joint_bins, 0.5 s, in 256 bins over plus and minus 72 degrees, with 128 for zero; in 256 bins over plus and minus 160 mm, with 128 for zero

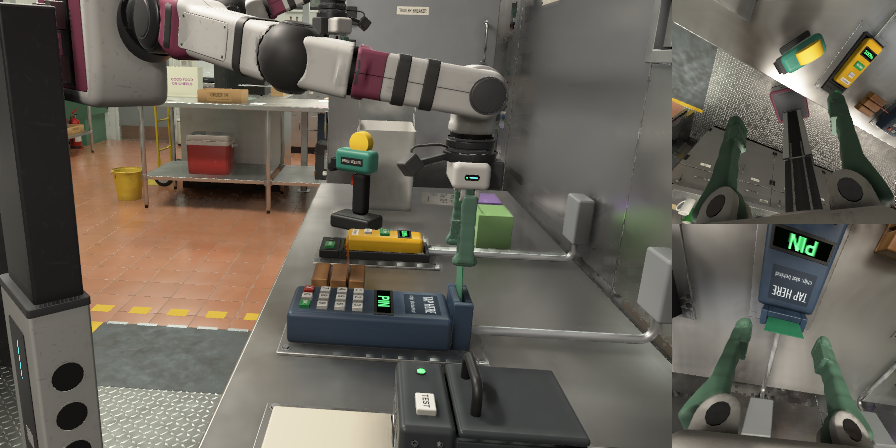R joints -2 81 47 -95 82 2, 281 -635 148, 0 0 -100, 72 70 0, 76. L joints 97 -3 26 -160 115 -150, 522 -63 355, 0 0 -100, 0 -100 0, 100. Torso joints 904. Camera -362 -1099 397, 64 72 -28, 76 -65 3

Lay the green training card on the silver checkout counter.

132 121 122 121 125 125 174 127 128 130 128 129 128 255 128
